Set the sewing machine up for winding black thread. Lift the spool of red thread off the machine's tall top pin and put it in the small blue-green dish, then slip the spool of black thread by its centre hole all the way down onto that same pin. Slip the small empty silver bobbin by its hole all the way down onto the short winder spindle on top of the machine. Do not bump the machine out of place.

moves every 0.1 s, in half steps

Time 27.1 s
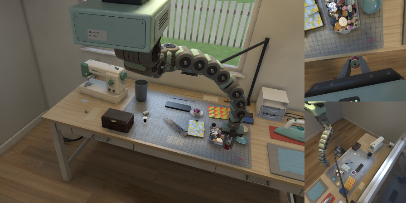C534 R625739498500600500598500481030e588622495

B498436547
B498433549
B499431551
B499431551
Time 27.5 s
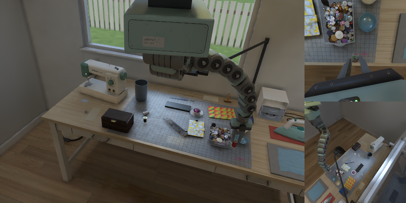C534 R641738511500600500600500496023e605622502

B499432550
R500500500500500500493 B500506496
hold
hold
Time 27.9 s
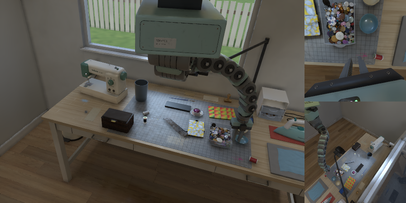C534 R639740512499600500600501497017e609622504

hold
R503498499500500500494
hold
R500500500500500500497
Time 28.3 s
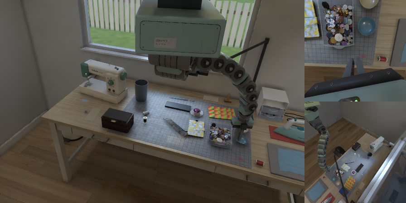C534 R642738513500600500600500497006e607621504

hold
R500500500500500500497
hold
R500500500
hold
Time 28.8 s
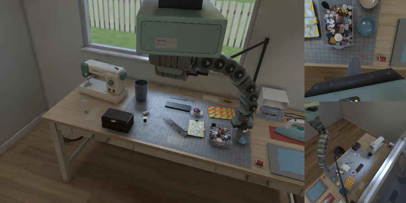C534 R642738512500600500600500497000e608622504

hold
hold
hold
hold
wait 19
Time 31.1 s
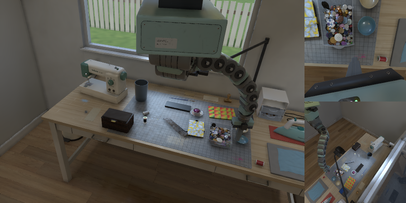C534 R642738512500600500600500497000e608622504

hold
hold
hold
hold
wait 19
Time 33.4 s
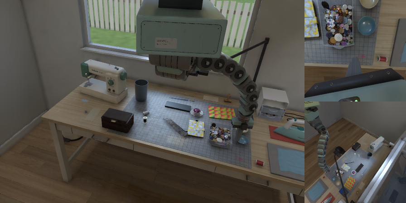C534 R642738512500600500600500497000e608622504

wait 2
B499497502
B495485509
B489470518
B485458526
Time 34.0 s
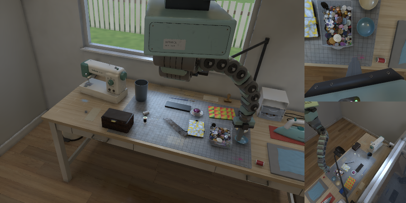C534 R645738513500600500600500500000e611621504

B483452529
B484453528
B487462523
B492475516
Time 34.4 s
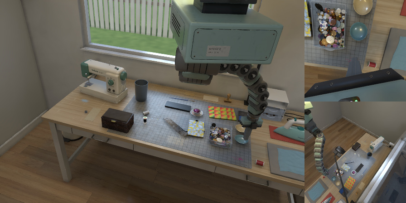C534 R657738515500600500600500508000e623622504

hold
hold
hold
hold
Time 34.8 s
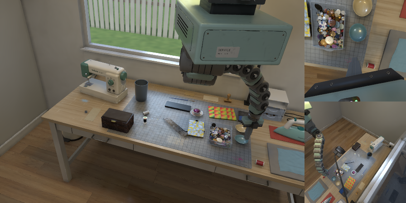C534 R657738516500600500600500509000e625622504

hold
hold
hold
hold
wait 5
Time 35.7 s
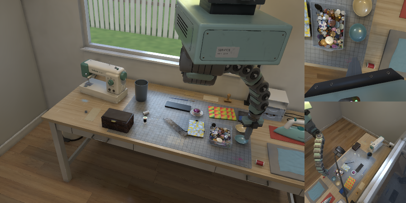C534 R657738516500600500600500509000e625622504

hold
hold
hold
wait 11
R504504495496494498540
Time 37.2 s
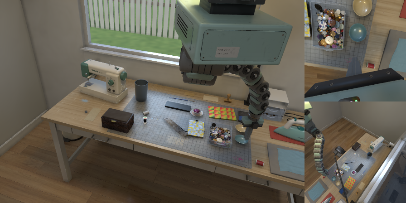C534 R658738516500600500600500509000e625622504

R508506490493488497540
R513510484487482495540
R517514479482476492540
R522518474480472491540
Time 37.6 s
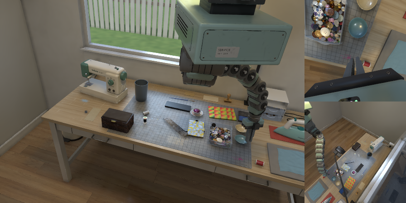C534 R661741512505599489597498524013e622626507

R525516476480470491540
R525516476478470491536
R522516474478470491500
R523516477480470491500
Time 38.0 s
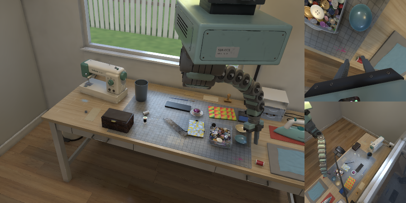C534 R666744507514596476589498546049e618635509

R522516474480470491500
R521518476481470490500
R517520479482470486500
R515522480484472482500
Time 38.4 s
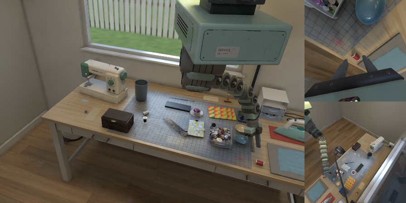C534 R670748502528590468577499564053e612644509

R510522481484472480500
R510524481486470481500
R509524484486470481500
R510524482486470481500
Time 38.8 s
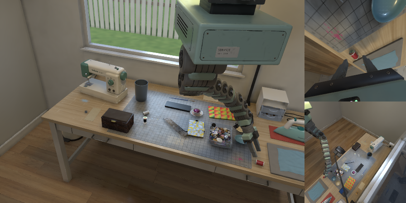C534 R672753499546582466561498579053e602654507

R507522483486470481500
R507522483486470481500
R506522485488472482500
R507518490491478485500
